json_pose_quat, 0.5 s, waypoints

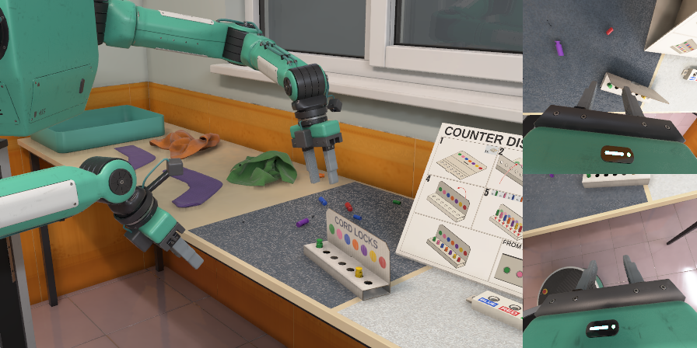R 444 -190 113, 42 46 -78, 74 -68 0, 49. L 648 146 158, 20 -8 -98, 74 -64 21, 48. Camera 767 -1111 552, -19 94 -29, 98 19 -2
{"right": {"position": [0.444, -0.190, 0.113], "rotation": [0.134, -0.864, -0.379, -0.302], "gripper": 0.049}, "left": {"position": [0.648, 0.146, 0.158], "rotation": [0.079, 0.902, 0.418, 0.076], "gripper": 0.048}}

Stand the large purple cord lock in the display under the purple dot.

{"right": {"rotation": [0.133, -0.864, -0.379, -0.302]}, "left": {"position": [0.620, 0.264, 0.113], "rotation": [0.139, 0.857, 0.472, -0.151], "gripper": 0.051}}
